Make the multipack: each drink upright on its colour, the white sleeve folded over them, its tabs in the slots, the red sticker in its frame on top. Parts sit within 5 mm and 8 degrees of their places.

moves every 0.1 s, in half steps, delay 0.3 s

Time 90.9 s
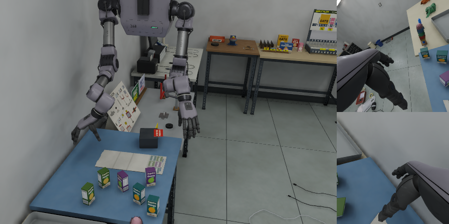C528 R408706559500600498402500480096t515488623i526605624m505606625r484606622l460602603e424637646 L527684554498600498473502596096t515512623i526395624m505394625r484394622l460398603e521652658

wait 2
Lr501511501l500502501
Lr504542494l505524507
Lr505563467l511553495
Lr504551447l512561467
Lr501523457l507539453
Lr500504478l502511465
Lr500501493l499498485
Lr500500495l500499494
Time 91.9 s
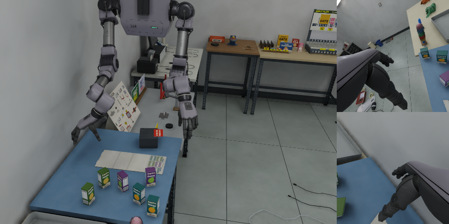C528 R408706559500600498402500480096t515488623i526605624m505606625r484606622l460602603e424637646 L527684554499600498473502596096t515512623i526395624m505394625r489457592l471451598e521652658

B499502497
B496508489
Lr500500499 B493516477
B490524465
B487531455
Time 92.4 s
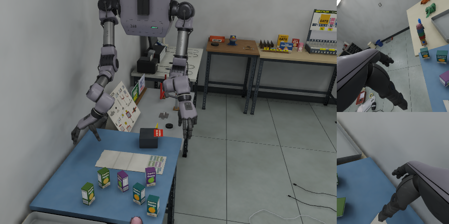C528 R408706560500600498402500480096t515488623i526605624m505606625r484606622l460602603e424637646 L526684554498600498473502596096t515512623i526395624m505394625r489460567l473462560e521652658

B484538446
B482544438
B481547432
B479551427
B478554423
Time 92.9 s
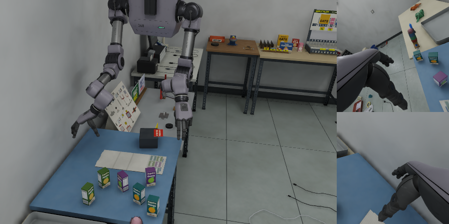C528 R404706573500600498400500494096t515488623i526605624m505606625r484606622l460602603e432637657 L520684551498600498487502599096t515512623i526395624m505394625r489460566l473462560e530652655

B479555422
B479554423
B480552426
B481549430
B482545436
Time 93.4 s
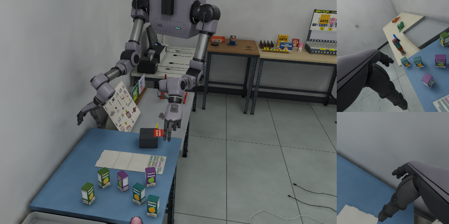C528 R402706603500600498402500522096t515488623i526605624m505606625r484606622l460602603e452637675 L507684549498600499515502599096t515512623i526395624m505394625r489460566l473462560e545652646

B483541441
B485534451
B488528460
B491520470
B495512482
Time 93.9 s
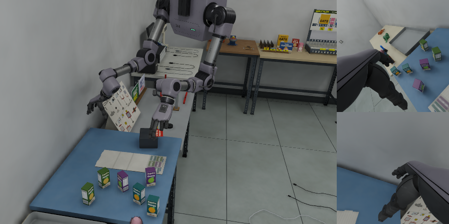C528 R407706628499600498411500546096t515488623i526605624m505606625r484606622l460602603e474637686 L495684549498600499540502592096t515512623i526395624m505394625r489460566l473462560e557652634

B498505492
hold
hold
hold
hold
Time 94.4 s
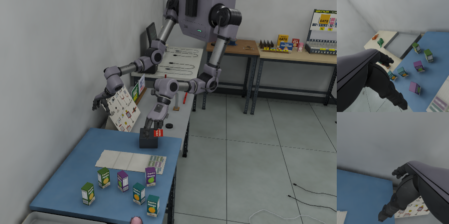C528 R411706638499600499416500555096t515488623i526605624m505606625r484606622l460602603e483637688 L490684550497600499549502587096t515512623i526395624m505394625r489460566l473462560e560652628

R498496501498500501500 L506486468505496511500t500498501i500501501m500502500
R493492504498502504500 L512474433509492522500t500495501i500505501m500505500
R492486505494502506500 L520466397513488532500t500492501i499508501m500508500
R488478510494504509500 L521470383517486539500t500490501i499509500m500510500
R484472515491506513500 L523476372517484541500t500490500i500506499m500511500
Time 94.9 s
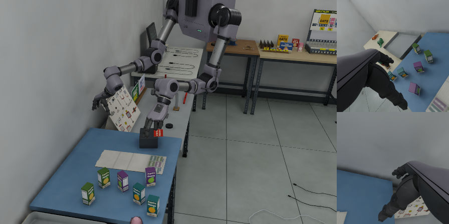C528 R410706638499600498416500555096t515488623i526605624m505606625r484606622l460602603e483637688 L490683549494600501548502588096t515512623i526395625m505394625r489460566l473462560e561652625

R480462517491506515500 L525486371517484541500t500489500m500511500
R481456526489506516500 L526502372517484541500t500489500i500504499m500511500
R485448528486506519500 L524510376516484540500t500494500i499506499m500506500
R486442535487506520500 L518514406512488530500t500495500i499509500m500505500
R487434539488508522500 L515514434508490521500t500496500i500504500m500504500
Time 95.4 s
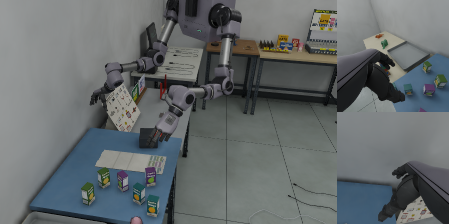C528 R406699641489599492419496559096t515488623i526605624m505606625r484606622l460602603e487642693 L494676518460591513536502593074t515497624i525408626m505409625r489460566l473462560e576644596

R493428545486508523500 L508512464505494511500i500505500
R498424546486506523500 Lt500493500i500504500m500504500r500500499l500500499
R505422549487506525500 L500502500t499500500i500501500m500501500r500500501
R509422549486506523500 Lt500501500i500501500r500500501
R516422547488504522500 Lt500502500m500499500
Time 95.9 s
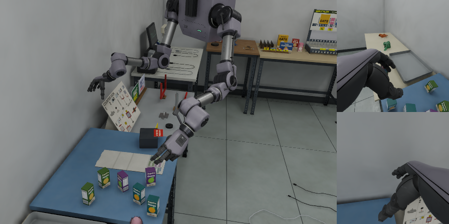C528 R402682650469593481424489565096t515488623i526605624m505606625r484606622l460602603e495648702 L498678495438577517526499596056t515489624i524417626m505418625r489460566l473462560e574633582

R517424546490504521500 Ll500500501
R521428544490504521500 Lr500500499
R521434541490504518500
R520444535492502514500
R517454527493502511500
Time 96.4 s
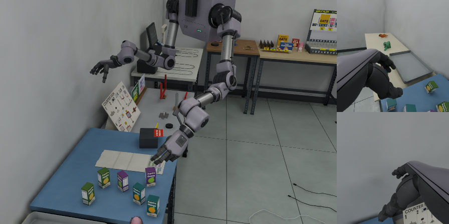C528 R404660663450582472431481570096t515488623i526605624m505606625r484606622l460602603e504653713 L498679495438577517526500597053t515488624i524419625m505419625r489460567l473462559e574633582

R515468519496502509500
R509480511499502506500
R503490505
R501498502498500501500
hold
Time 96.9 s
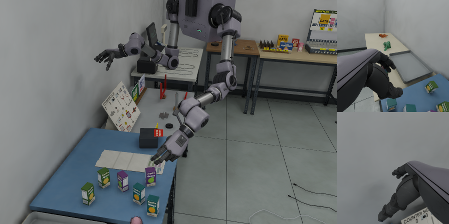C528 R409645672439572468435477572096t515488623i526605624m505606625r484606622l460602603e510655719 L498679495438577517526500597053t515488624i524419625m505419625r489460566l473462560e574633582

hold
hold
R500506500 L500506500
R500516500e499516498 L500516500e501518502
R500528500e497532499 L500528500e503532501
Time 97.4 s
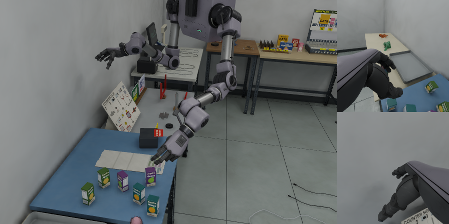C528 R410644672438571467435477573096t515488623i526605624m505606625r484606622l460602603e510655720 L498679495438577517526500597053t515488624i524419625m505419625r489460566l473462560e574633582

R500536500e497540499 L500538500e503542501
R500544500e500542500 L500544500e498542501
R500556500e504544502 L500556500e497544502
R500552500e502544503 L500552500e498544501
R500546500e500544500 L500546500e498544501
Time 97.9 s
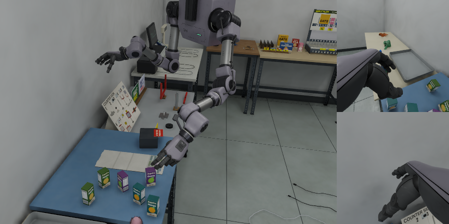C528 R410651672438571467435477573096t515488623i526605624m505606625r484606622l460602603e510660720 L498686495438577517526500597053t515488624i524419625m505419625r489460566l473462560e574639582

R500542500e500542500 L500542500e501544502
R500542500e500542500 L500542500e501542502
R500542500e500542500 L500542500e500542500
R500538500e499542498 L500540500e501542502
R500540500e499542498 L500540500e501542502
